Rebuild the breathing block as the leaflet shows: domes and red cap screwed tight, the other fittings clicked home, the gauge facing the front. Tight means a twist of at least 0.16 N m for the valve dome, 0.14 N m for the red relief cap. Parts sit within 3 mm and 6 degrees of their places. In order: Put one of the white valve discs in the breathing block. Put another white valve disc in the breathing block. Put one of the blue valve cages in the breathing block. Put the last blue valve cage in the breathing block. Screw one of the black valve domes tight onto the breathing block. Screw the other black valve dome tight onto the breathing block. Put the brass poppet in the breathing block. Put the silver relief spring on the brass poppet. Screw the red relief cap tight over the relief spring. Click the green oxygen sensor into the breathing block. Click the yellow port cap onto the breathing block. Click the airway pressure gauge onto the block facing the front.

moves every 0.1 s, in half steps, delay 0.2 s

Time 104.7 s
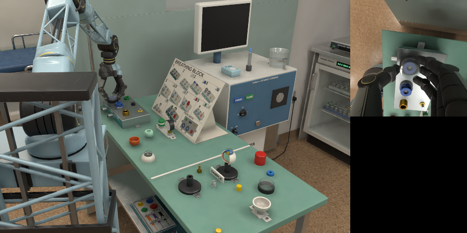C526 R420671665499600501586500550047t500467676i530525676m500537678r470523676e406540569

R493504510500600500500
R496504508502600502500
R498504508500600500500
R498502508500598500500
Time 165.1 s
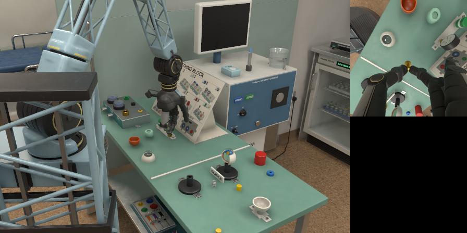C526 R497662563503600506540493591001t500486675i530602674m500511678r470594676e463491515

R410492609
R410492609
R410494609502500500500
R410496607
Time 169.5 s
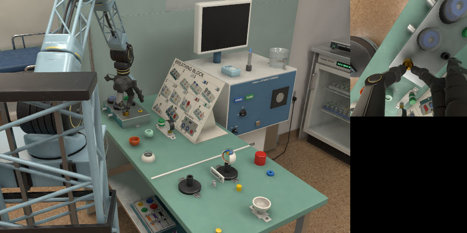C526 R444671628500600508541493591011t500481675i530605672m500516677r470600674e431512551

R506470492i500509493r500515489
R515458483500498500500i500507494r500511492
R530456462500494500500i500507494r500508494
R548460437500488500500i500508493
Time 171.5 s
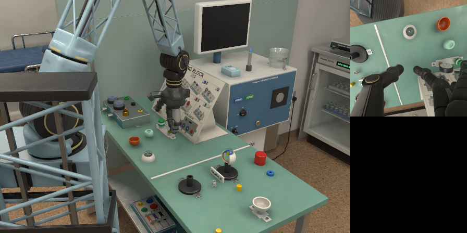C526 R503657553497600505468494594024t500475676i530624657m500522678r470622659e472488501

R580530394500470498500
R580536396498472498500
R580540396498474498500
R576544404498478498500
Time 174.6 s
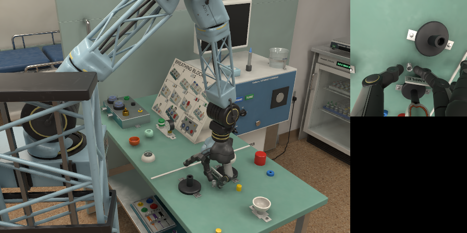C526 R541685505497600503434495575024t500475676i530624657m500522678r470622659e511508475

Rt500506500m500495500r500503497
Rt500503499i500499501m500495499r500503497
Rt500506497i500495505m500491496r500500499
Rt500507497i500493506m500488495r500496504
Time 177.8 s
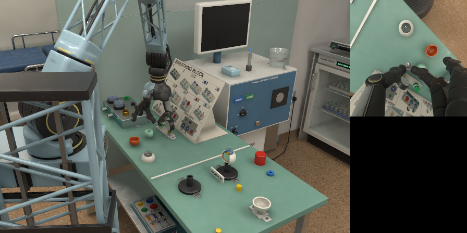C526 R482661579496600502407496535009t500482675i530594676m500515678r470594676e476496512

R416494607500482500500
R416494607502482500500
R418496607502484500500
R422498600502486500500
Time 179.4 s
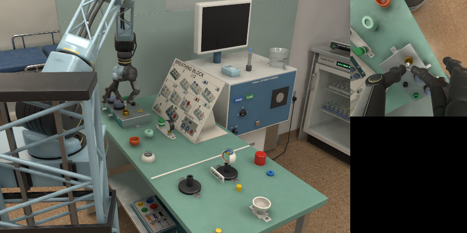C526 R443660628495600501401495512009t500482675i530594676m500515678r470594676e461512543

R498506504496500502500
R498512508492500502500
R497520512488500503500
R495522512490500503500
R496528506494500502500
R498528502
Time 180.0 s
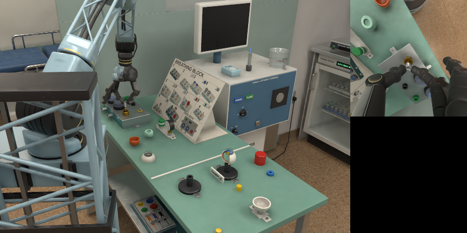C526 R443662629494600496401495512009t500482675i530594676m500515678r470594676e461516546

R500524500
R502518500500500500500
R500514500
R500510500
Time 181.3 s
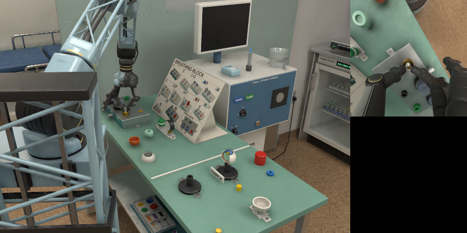C526 R443670630493600493401494512010t500482676i530594676m500515678r470594676e462522551

R500492500t500499500
R500480500t500497500i500502499m500503500r500502499
R500470498t500496499m500504499
R500470500t500497500i500508496m500504500r500508496
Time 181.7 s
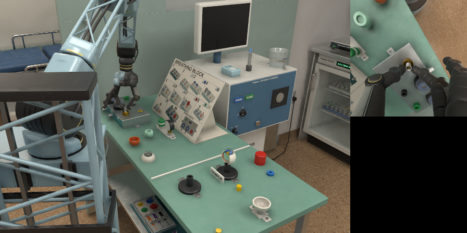C526 R443669630493600493401494512013t500481676i530594676m500517678r470594676e462521551

R498476500i500515492r500518490
R498486500i500522487r500520488
R500492500t500499500i500517490r500519488
Ri500512492r500513490
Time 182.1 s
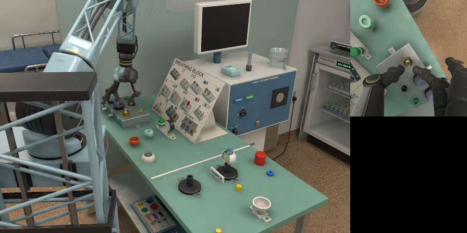C526 R443664630493600493401494512020t500477676i530601672m500521678r470602673e462518548

Ri500508493r500509493
Ri500506495
hold
Rr500501499
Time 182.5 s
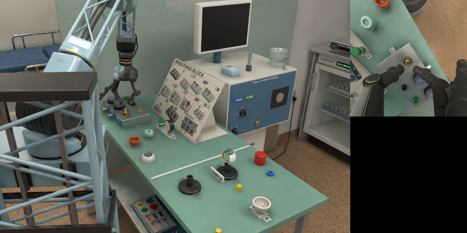C526 R443663630493600493401494512021t500477676i530620661m500521678r470622660e462518548

Rt500496502i500498501m500504501r500499501
Rt500480506i500490507m500520505r500491507
Rt500460507i500479514m500542505r500479514
Rt500444501i500472517m500559500r500472517
Rt500448496i500475514m500547496r500475514
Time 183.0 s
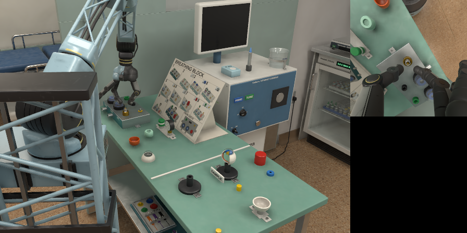C526 R443663630493600493401494512030t500473678i530621660m500526680r470622660e462518548

Rm500532494
Rt500479494m500515496
Rr500497501
hold
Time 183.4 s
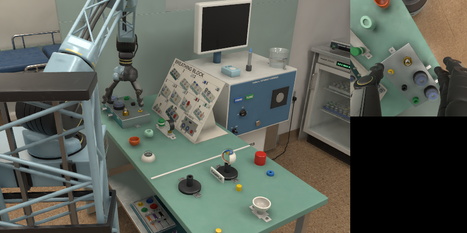C526 R443663630493600493401494512143t500417679i530593677m500583680r470594677e462518548

R504498496t500501499i500495501m500496500r500496500
R513498491t500505500i500492501m500492500r500493500
R529496482t500509500i500489500m500490500r500490500
R548494473t500510500i500489500m500490500r500490500
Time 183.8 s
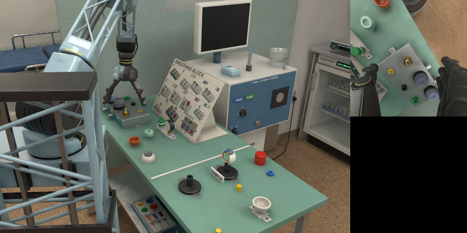C526 R443663629493600493401494512152t500409676i530590678m500590678r470590678e462518548

R568490462t500510499i500490499m500490499r500490499
R583486451500500498500t500508499i500490499m500489499r500490499
R600486440t500507500i500490500m500490500r500489500
R612486432502500498500t500506500i500489500m500490500r500489500
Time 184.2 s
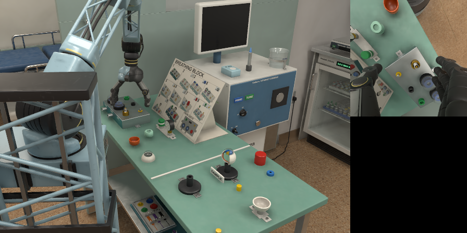C526 R451662625494600493401494512133t500420677i530576678m500576679r470577678e466515544

R620488429t500507500i500489500m500489500r500489500
R623490425t500508499i500488500m500488500r500488500
R622492427500498498500t500508499i500488500m500488500r500488500e558484437
R623496425502498498500t500509499i500488500m500488500r500488500e554488437
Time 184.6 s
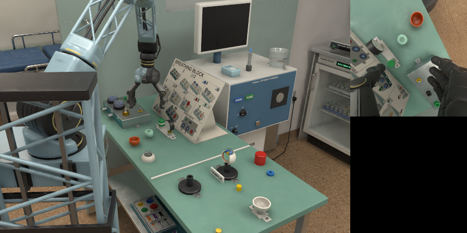C526 R473659612495600495401495512113t500428676i530563678m500564678r470564678e475509532

R624496427t500509500i500488500m500488500r500488500e550490439
R623500425502500498500t500510500i500488500m500488500r500488500e547496443
R622502429t500511500i500488500m500488500r500488500e547500445
R622506427500500496500t500511500i500495500m500495500r500495500e547504447
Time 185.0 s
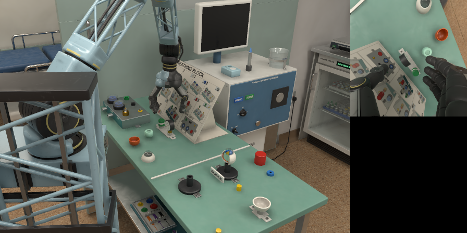C526 R498658597495600496401496511090t500437676i530549678m500550678r470550678e486507520

R622508429500500496500t500510500i500495500m500495500r500495500
R622510429502498496500t500511500r500497500
R624514429t500511500
R624516431502500498500t500502500
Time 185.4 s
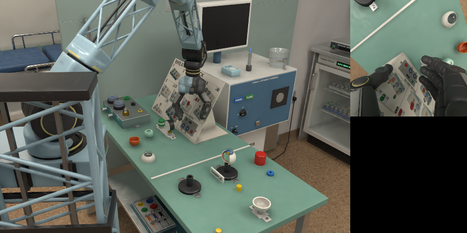C526 R523659583497600497401497511069t500448676i530540678m500540678r470540678e496507508

R624520433502500498500t500504500i500497500m500497500r500496500
R622522431i500499500m500499500r500499500
R622524431502500496500t500501500
R622526431t500504500i500499500m500499500r500499500
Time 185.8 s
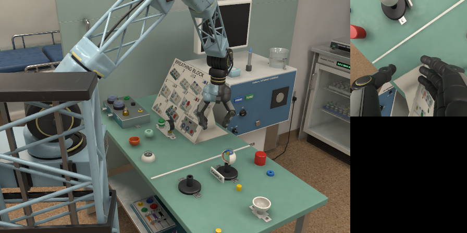C526 R548662569498600499400498510059t500455676i530538678m500538678r470538678e507512498

R618528435t500501500i500501500m500501500r500501500
R608526440m500501500
R591522449502498498500t500502500
R572518460
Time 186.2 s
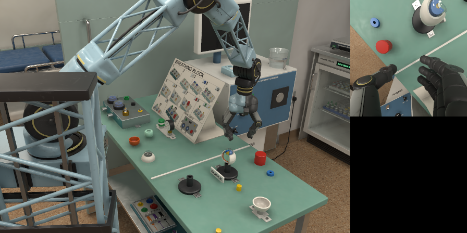C526 R573667556499600499400499510055t500458676i530536678m500537678r470536678e518521490

R554514469
R537508480
R521504489
R508500494
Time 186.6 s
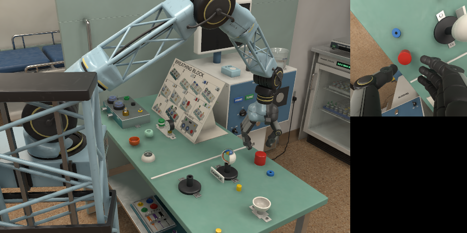C526 R589671547499600500400499509055t500459676i530537678m500537678r470537678e525528484

R502500498
R500500500
hold
hold
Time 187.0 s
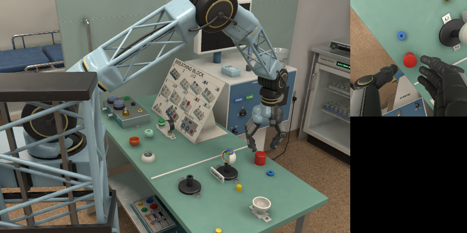C526 R592672545500600500400500509055t500460676i530537678m500538678r470537678e526530483

R498506498
R496514498498502498500
R496522496
R496526498
R498532496
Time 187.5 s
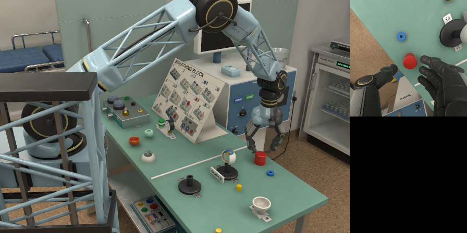C526 R591673545500600500400500510055t500460676i530537678m500538678r470537678e526530484

R500534498
R500530500
R500520500
R500512498
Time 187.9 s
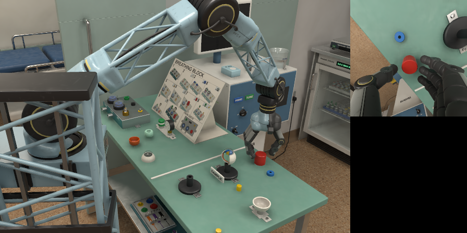C526 R591680545500600499400500510055t500460676i530537678m500538678r470537678e528533485

R500508500
hold
hold
hold
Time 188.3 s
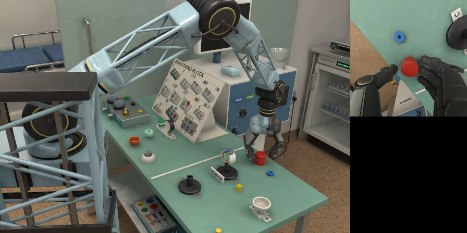C526 R591682545500600500400501510055t500460676i530537678m500538678r470537678e529535486

Rt500502500i500498500m500498500r500498500
Rt500505500i500495500m500495500r500495500
Rt500509500i500491500m500491500r500491500
Rt500511500i500489500m500489500r500489500
Rt500501500i500499500m500499500r500499500
Rt500505498i500498499m500497499r500498499
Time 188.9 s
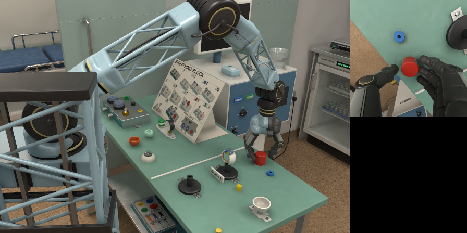C526 R591682545501600500400501510047t500463676i530533678m500534678r470533678e529535486

Rt500511497i500497499m500494498r500497499
Rt500518494i500492498m500490497r500492498
Rt500515495m500490497
Rt500514496i500494499m500486497r500494499
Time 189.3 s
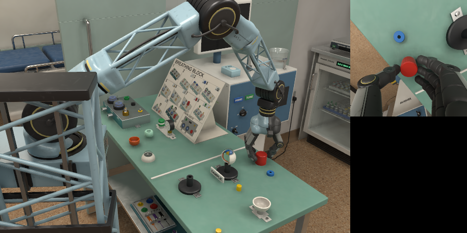C526 R591682545501600500400501510040t500467676i530529678m500531678r470529678e529535486

Ri500496499m500483496r500496499
Ri500496499m500481495
Rt500512497m500480495r500498500
hold
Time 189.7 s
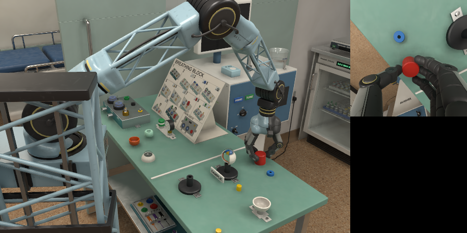C526 R591682545501600500400501510038t500473674i530522676m500534679r470521676e529535486

R500494500
R498484500
R492468504500498500500
R479454511500496500500
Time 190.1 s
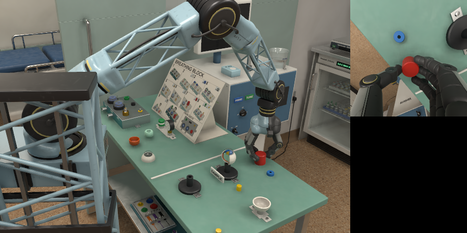C526 R591682545500600500400501510037t500473675i530521676m500533678r470519676e529535486

R459444524500490500500
R436440536500484500500
R415440547500478500500
R398444558500474500500
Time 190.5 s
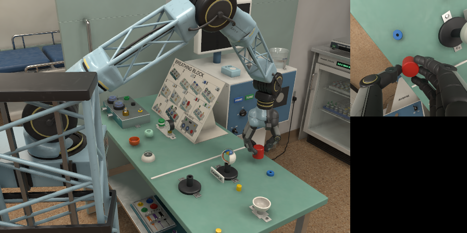C526 R587674547501600500400501507037t500473675i530521676m500533678r470519676e525529485

R388450564500468500500
R386454566500464502500
R384460565500462502500
R384466565500460502500
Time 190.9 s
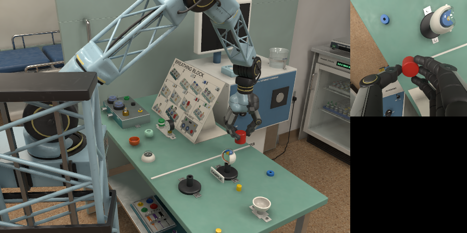C526 R568663558502600500401502489037t500473675i530521676m500533678r470519676e515516488

R382470567500458502500e465472522
R382472567500456502500e469478522
R382476567500456500500e470482526
R382480567500454500500e470486530
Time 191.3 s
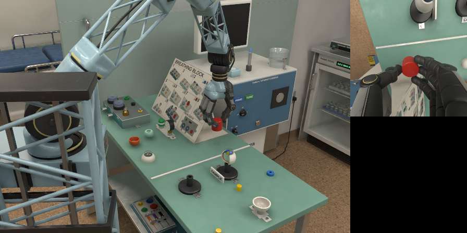C526 R544656571501600500408501462037t500473675i530521676m500533678r470519676e506509493

R382482569500454500500
R382484569500454502500
R382488571500454502500
R382492569500456502500
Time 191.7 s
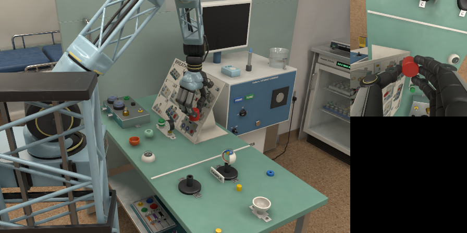C526 R521651584502600501424502435037t500473675i530521676m500533678r470519676e500505499

R382496569500456500500
R382498571502458500500
R382502571502460502500
R380506571500462502500i500497500m500479495r500499500
